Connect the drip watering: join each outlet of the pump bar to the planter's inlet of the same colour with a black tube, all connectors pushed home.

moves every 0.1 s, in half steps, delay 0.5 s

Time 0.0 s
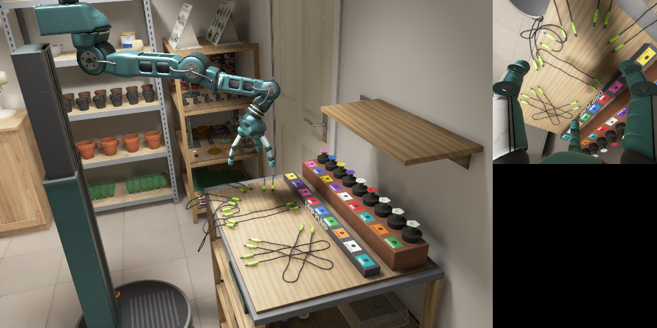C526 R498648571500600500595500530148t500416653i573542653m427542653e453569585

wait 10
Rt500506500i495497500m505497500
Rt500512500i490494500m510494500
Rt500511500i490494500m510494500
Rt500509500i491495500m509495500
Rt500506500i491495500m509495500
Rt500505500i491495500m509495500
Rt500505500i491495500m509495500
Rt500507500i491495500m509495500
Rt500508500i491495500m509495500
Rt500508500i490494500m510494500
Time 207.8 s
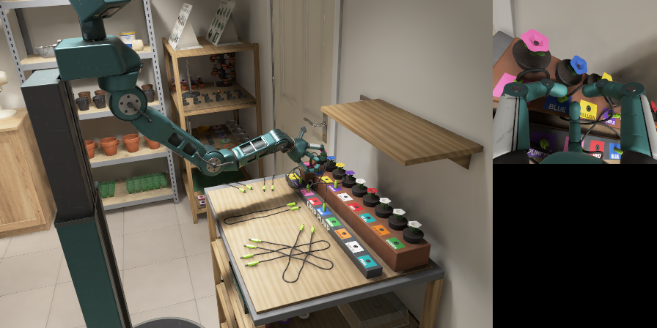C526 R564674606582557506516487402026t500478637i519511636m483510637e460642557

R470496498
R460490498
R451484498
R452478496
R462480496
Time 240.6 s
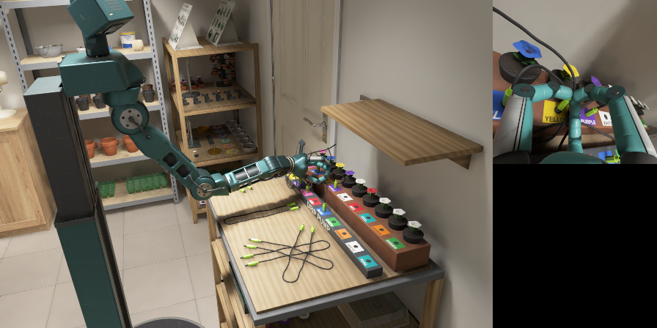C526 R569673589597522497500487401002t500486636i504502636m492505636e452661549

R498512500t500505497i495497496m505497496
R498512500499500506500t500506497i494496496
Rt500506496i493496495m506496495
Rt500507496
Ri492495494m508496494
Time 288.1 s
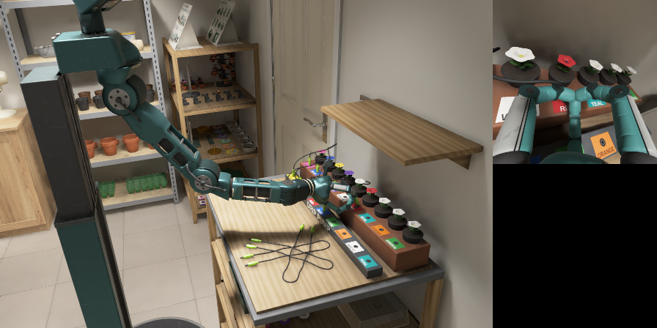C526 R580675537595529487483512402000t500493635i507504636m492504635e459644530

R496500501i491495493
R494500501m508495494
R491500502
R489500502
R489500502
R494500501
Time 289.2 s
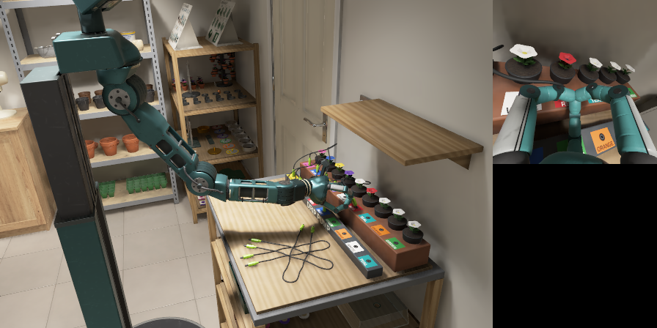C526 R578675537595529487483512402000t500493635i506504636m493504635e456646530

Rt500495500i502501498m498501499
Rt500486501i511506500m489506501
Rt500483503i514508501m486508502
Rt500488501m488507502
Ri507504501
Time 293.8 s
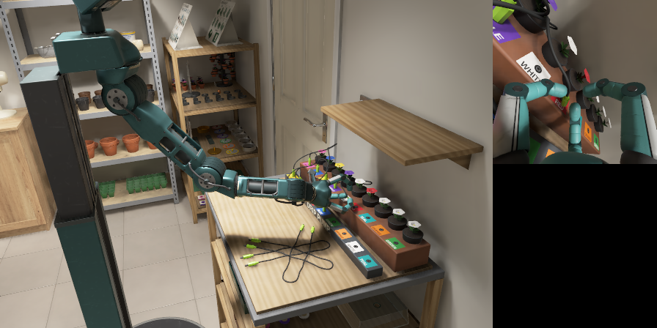C526 R578674541595522522530445422028t500478637i519511636m481511636e464639524

R503512495478478500500
R503512496478478500500
R506508499484484499500
R508502502492490500500
R505502503
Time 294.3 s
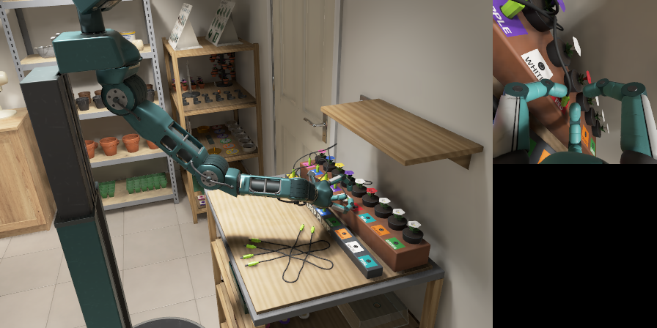C526 R578674541593524528537439429028t500478637i519511636m481511636e466637523

R505500503498498500500
hold
hold
hold
hold
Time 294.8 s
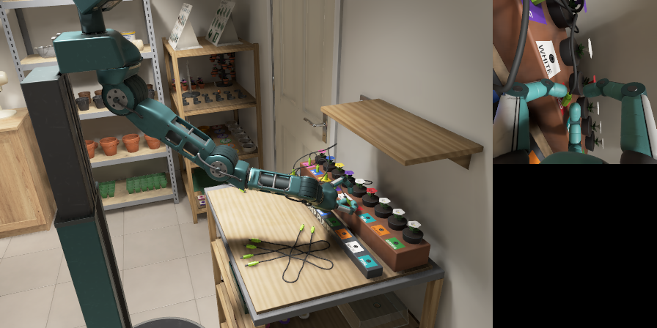C526 R579677541588529537546431444028t500478637i519511636m481511636e474628520

hold
hold
hold
hold
hold
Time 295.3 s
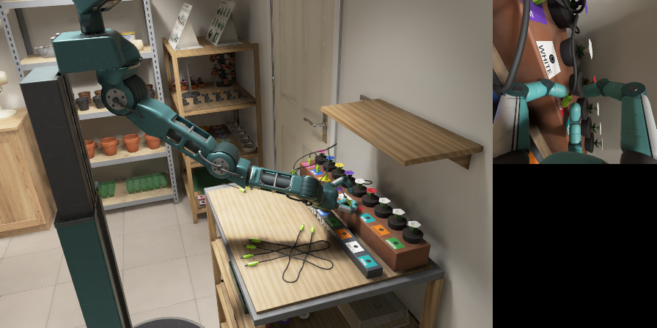C526 R579677541588529538547430445028t500478636i519511636m481511636e475626520

R502500502
R498500502
R495500503
R493502503
hold
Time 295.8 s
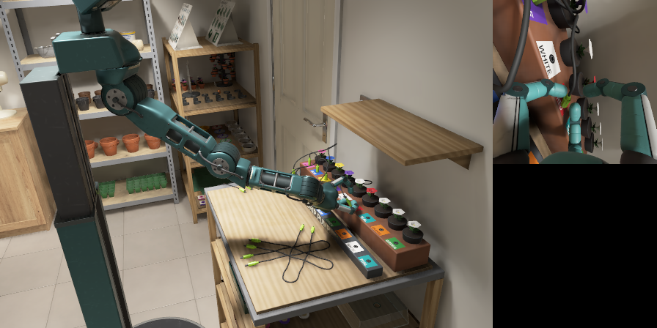C526 R579677541588529538547430445028t500478636i519511636m481511636e475626520

hold
hold
hold
hold
Rt500506500i496498500m504498500
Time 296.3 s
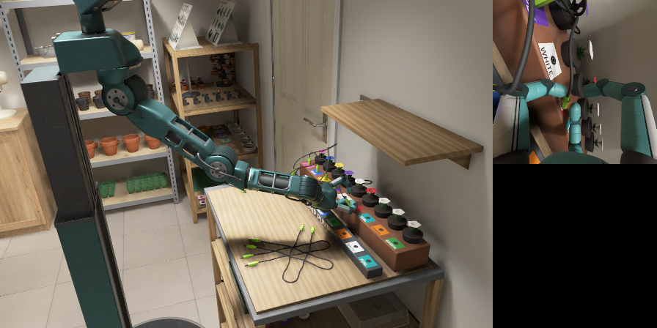C526 R578677542588529538546430445028t500478637i519511636m481511636e473629521

hold
Ri496498500m504498500
Rt500504500i496498500m504498500
Rt500504500i496498500m504498500
Rt500499500i496498500m504497500
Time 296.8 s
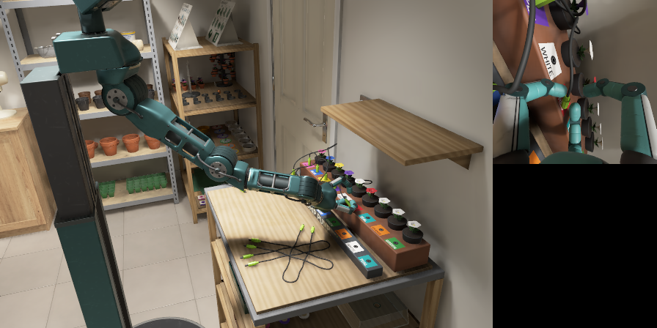C526 R578677542588529538546430445028t500478637i519511636m481511636e473629521

Ri496498500m505497499
Ri496498500m505497499
Ri496498500m505497499
Ri496498500m505497499
Ri496498500
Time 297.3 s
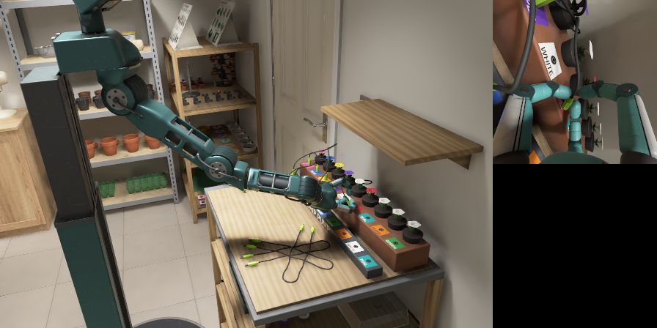C526 R578677542588529538546430445016t500485637i514508636m485509637e473629521

Ri496498500m505497499
Ri496498500
Rt500502499i499499500m503498499
Rt500505498i497498497m504498497
Rt500508496i493496494m508496494
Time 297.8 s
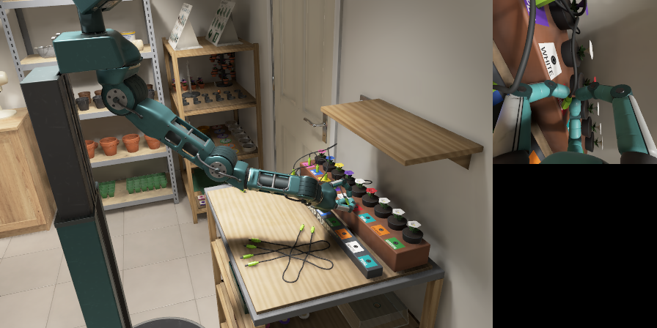C526 R578677542588529538546430445009t500482637i508505636m490506637e473629521

Rt500509495i491495493m510494492
Ri492495493
Rt500507496
Rt500505497i493496495m509495494
Rt500503499i496498497m506496496
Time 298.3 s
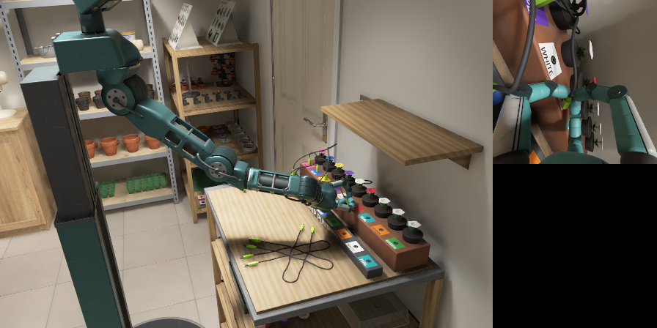C526 R578677542588529538546430445005t500483637i505503636m492505637e473629521

Rm506497497
hold
R500498500
R500494500
R500488498502502500500
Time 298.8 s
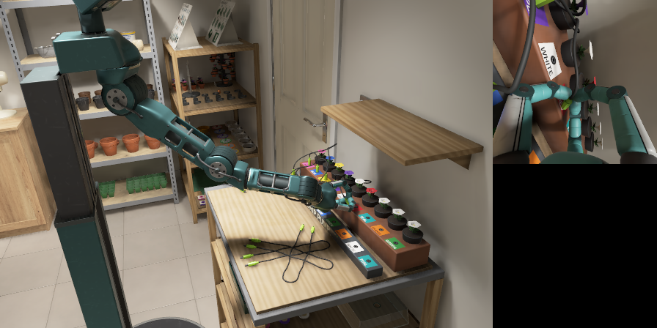C526 R578677542588529538546430445003t500485636i504502636m492505637e473629521

R502482498502504500500
R507480497506510501500t500502499i495497496m507496496
R515482495510520502500t500501501i498499500m503498499
R520488492516526503500t500504501i496497500m505497499
R520490492520530504500
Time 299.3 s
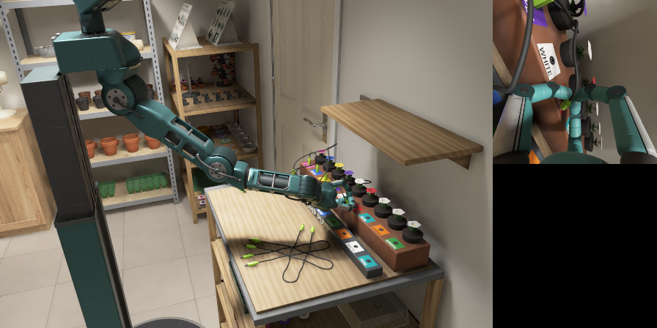C526 R578676542588529538546430445002t500487636i505503636m492504637e473629521

R520492490522534504500t500505500m506496498
R517492489524534505500t500505500m507496498
R512492492520526502500t500506499m507496497
R505498497510512500500t500507499
Rt500507498
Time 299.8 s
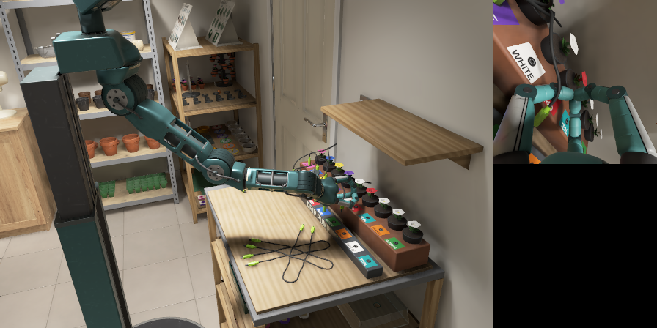C526 R582672540593528526538437432000t500490636i505503638m493504639e471632522

R500500498500500500500t500503497i495497496m506496495
Rt500506495i490494493m510494492
R500500500t500509493i487493489m514492489
Rt500510493i486492488m515491488
Rt500510493i486492488m515491488
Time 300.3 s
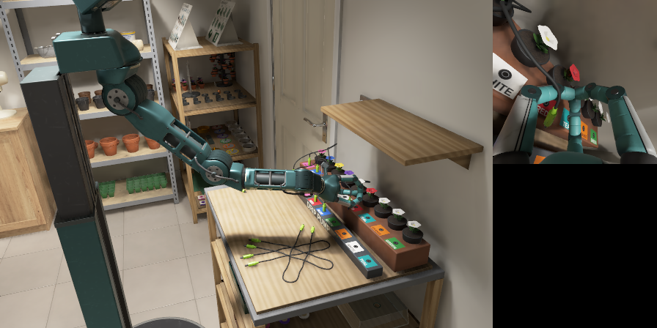C526 R585670537596528509523450416000t500493639i506503640m493504641e469634525

hold
hold
hold
hold
hold
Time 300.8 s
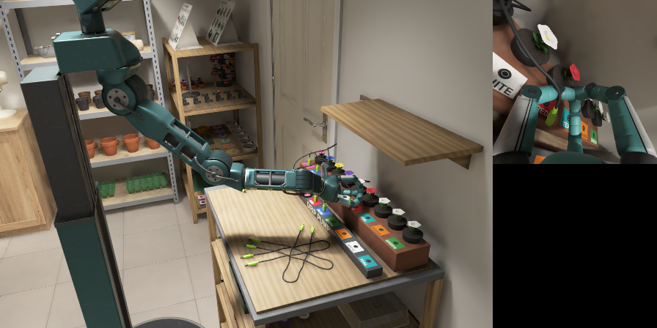C526 R585671537596528509523450416000t500493638i505503640m494503640e469634524

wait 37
R494496499
R488492498
R479486494
R471482492
R465480491
R463480492502500500500
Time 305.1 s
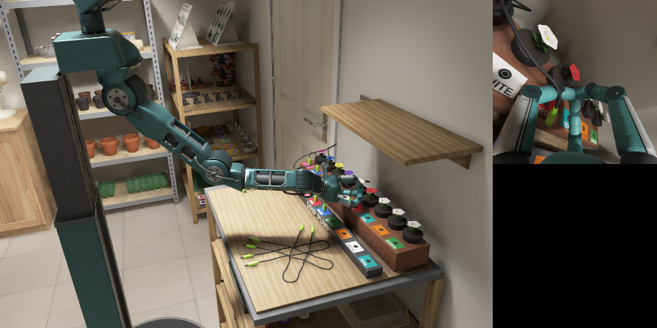C526 R585671537596528509523450416000t500493638i505503640m494503640e469634524

R460482496503500505500
R455486501506502511500
R450490506508504520500
R447494510509504526500
R443496511509506528500
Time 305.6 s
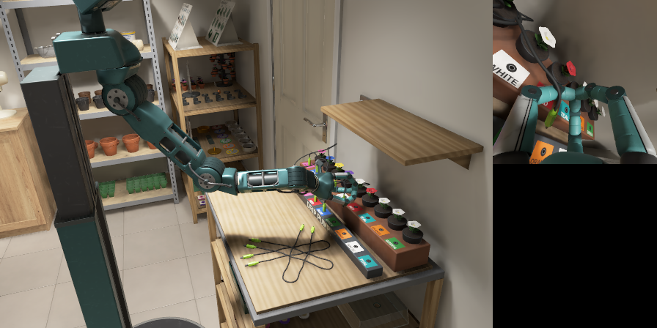C526 R579667536596528509523450416000t500493638i505503640m494503640e462641524

R442498507509508528500
R440500504507508528500
R441500500505510526500
R443502501503510525500
R447504501505510526500
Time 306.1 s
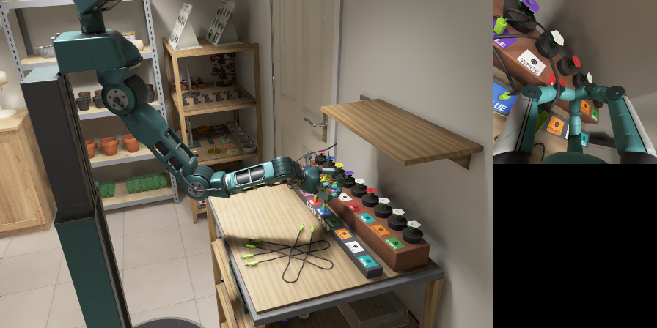C526 R566664536591541509527459413000t500493638i505503640m494503640e454647525

R450512504507510526500
R455518509507510528500
R458522514509508528500
R460524516511508529500
R460522516509508528500
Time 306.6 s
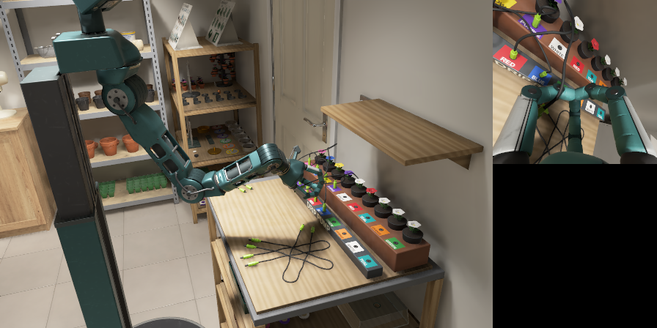C526 R549664537579562505529471409000t500493638i505503640m494503640e449650526

R458520516507508528500
R456520514507508528500
R456518514507510528500
R459516512507508528500
R461512510505506526500
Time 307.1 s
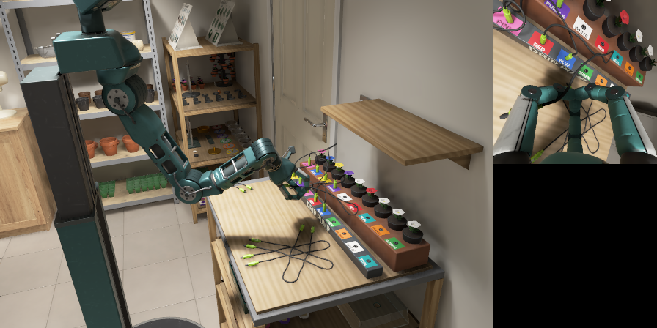C526 R536670540560580504526485405000t500493638i505503640m494503640e447651527

R470508506502506519500
R481506504502504513500
R489504502501502506500
R498500502
hold
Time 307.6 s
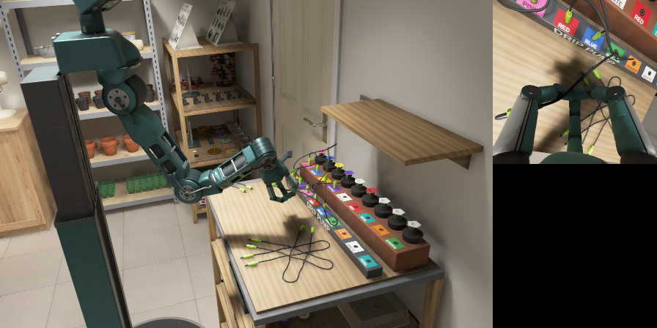C526 R524675543538592505521497402000t500493638i505503640m494503640e447651528

hold
hold
hold
hold
hold
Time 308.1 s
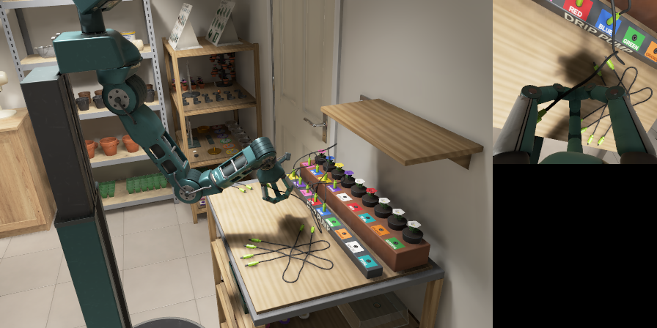C526 R518677545528596505517500402000t500493638i505503640m494503640e446651529

hold
hold
hold
hold
hold
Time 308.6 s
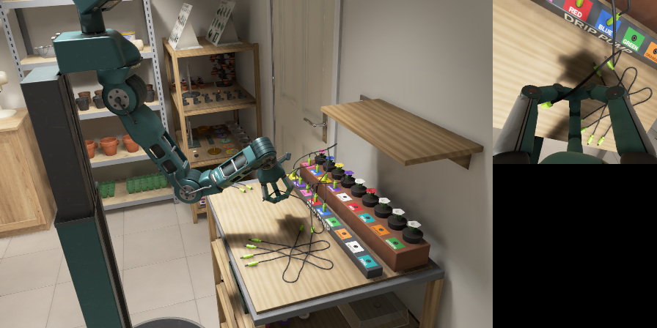C526 R519676545529596505518500402000t500493638i505503640m494503640e447651529

hold
hold
hold
hold
hold
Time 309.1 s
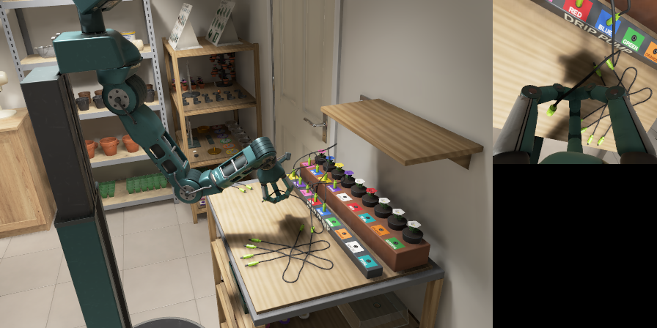C526 R519676545529596505518500402000t500493638i505503640m494503640e447651529

hold
hold
hold
hold
hold
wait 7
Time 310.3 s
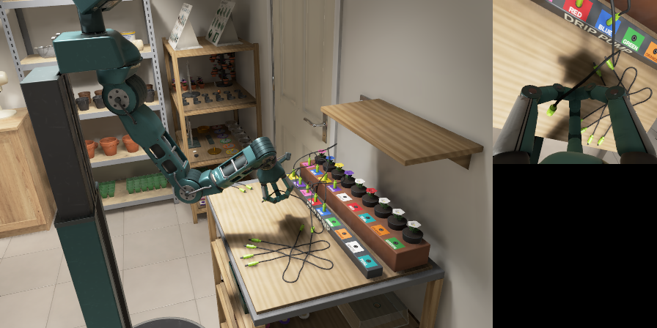C526 R519676545529596505518500402000t500493638i505503640m494503640e447651529

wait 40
R502506500499500504500
R504516499499500506500
R508526500498500512500
R510536500497500516500
R512542500496500518500
R512544500498500518500
R510542500499500516500
R508540500497500514500
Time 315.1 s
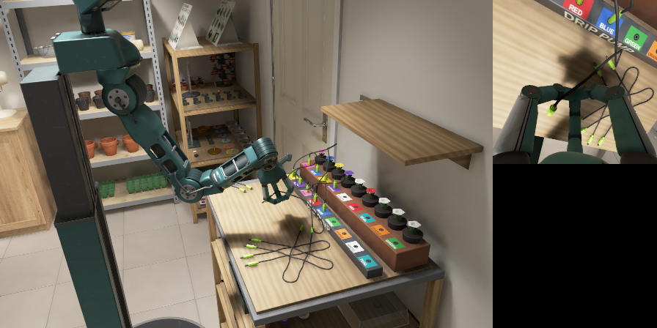C526 R519678544526596505517500402000t500493638i505503640m494503640e447651529

R506536499498500510500
R504532499499500506500
R500530498
R500524500
R500518500
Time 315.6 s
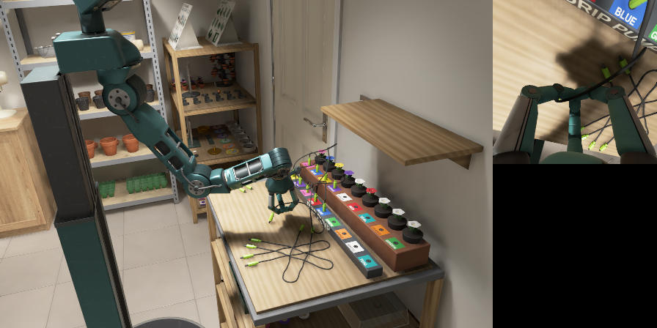C526 R522689544511599503517501402000t500493638i505503640m494503640e454647529

R500512500
hold
hold
hold
hold
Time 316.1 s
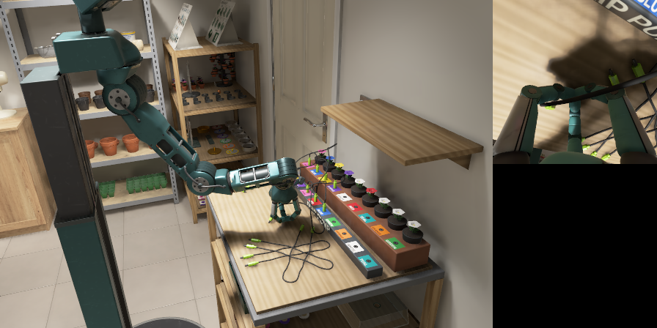C526 R522698544505600501517501402000t500493638i505503640m494503640e457645529

hold
hold
Rt500505497i491495493m510494492
Rt500490507i509505506m492505505
Rt500468513i530517512m471517511
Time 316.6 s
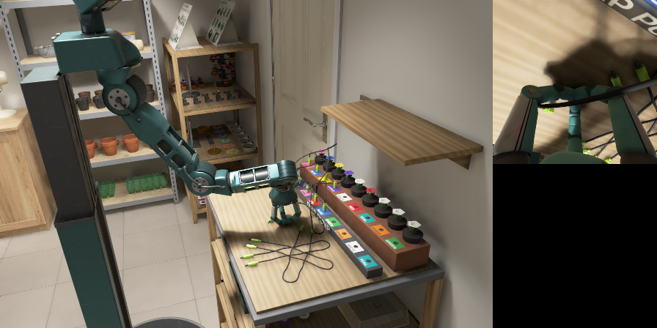C526 R522700544505600501517501402000t500493638i505503640m494503640e457645529

Rt500461513i536521512m465520511
Rt500469507m471517508
Rt500476503i521512503m474515505
Rt500483500i509505500m476514503
Ri502501500m475514503
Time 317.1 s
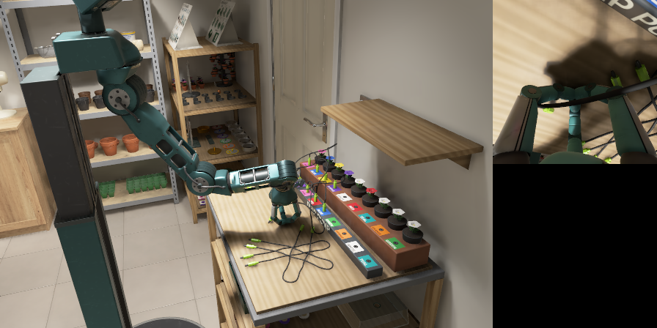C526 R522700544505600501517501402000t500492640i506504641m493504641e457645529

Rt500496502i477486495m505497500
R491514496t500523498i456475482m529484488
Rt500540490i450471471m540477477
Rt500506500i517510504m482510504
Rm467519512
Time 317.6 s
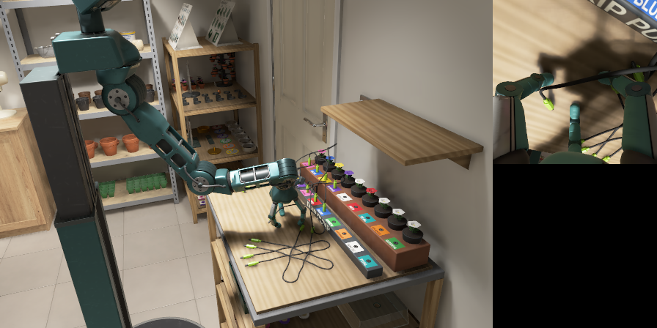C526 R523698544506600502518501402073t500451651i544525653m470517649e457645529

Rt500477506
Rt500479504m478513505
Rt500484502i506504500m479512503
Rt500485501m478513503
Rt500487499m477513502
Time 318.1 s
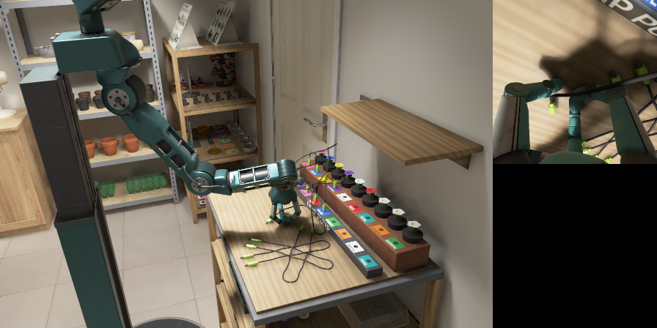C526 R522699545505600502517501402012t500470648i505503638m493504639e457645529

R494514501t500493499m476514503
R492512498t500504500m475514503
R490510498t500509500m474515502
R491508496m473516502
R491508496t500505500m474515501
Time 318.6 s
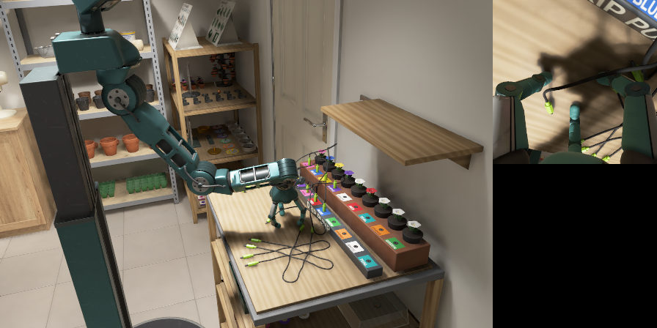C526 R523698544506600502518501402074t500448653i542524652m469518650e457645529

R493508496m477513500
R495508497
R495506497
Rm489507500
R496502497m494503500
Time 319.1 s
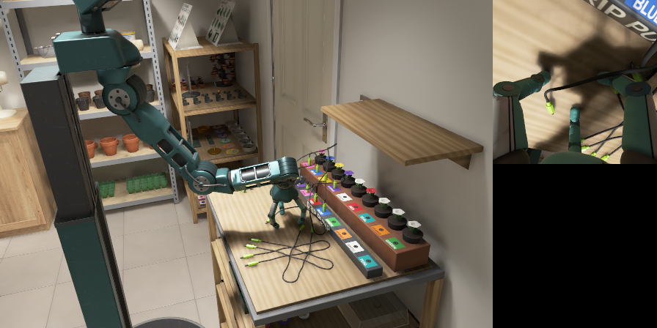C526 R523697545505600501518500402080t500450652i542524652m460523651e458645529

Rm498501501
R498500500m503498501
R498498500m506497501
R500496500m508495500
Rm510494500
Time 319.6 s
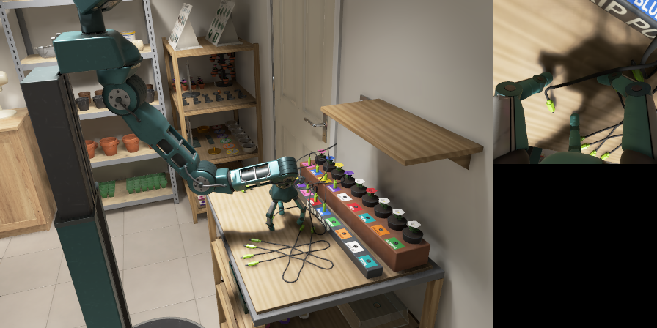C526 R523697544505600501517500402090t500452652i542524652m445532652e457645529

Rm509495499
R500498500m507496499
hold
hold
hold
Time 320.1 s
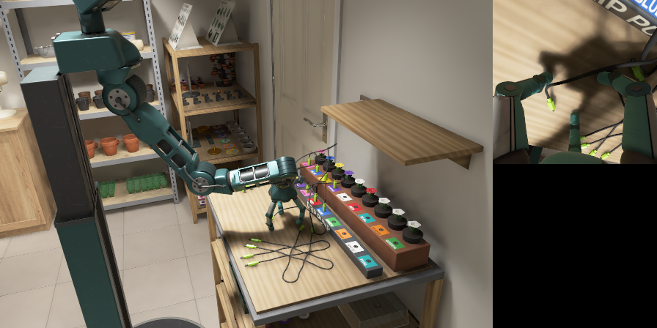C526 R522696544505600501517500402088t500452652i542524652m448530653e457645529

R499496504t500506497i495497497m505497499
R497490505t500511491i490494490m510494491
R490480508t500512489i490494489m510494490
R484470509t500511487i490494487m510494486
R478464506500504502500t500512494i490494497m510494497
R473466503499508504500t500497502i499500498m500500498
